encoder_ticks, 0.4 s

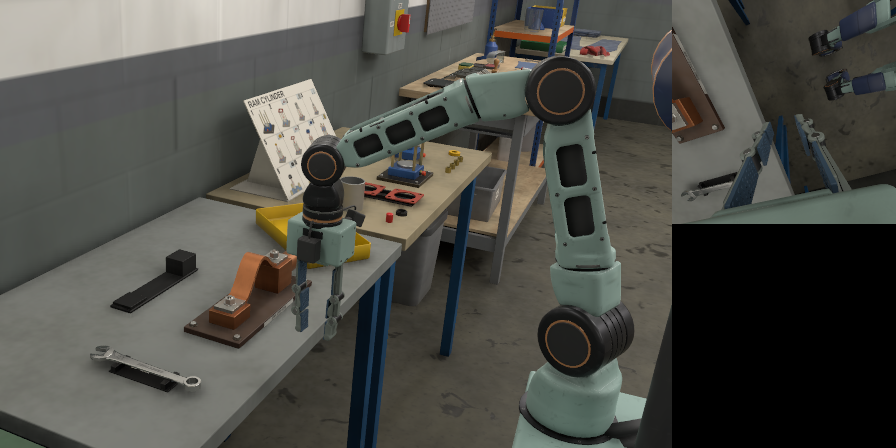R joints 26 12 34 109 -7 61 107, 447 30 102, -1 0 -100, -99 11 1, 40. Torso joints 252. Base. Camera 75 1034 704, 31 -88 -37, -93 -35 7
2344,2186,2432,3290,1965,2744,3269,40,252,0,0,2048

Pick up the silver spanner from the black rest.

2275,2245,2445,3226,1892,2702,3261,40,252,0,0,2048
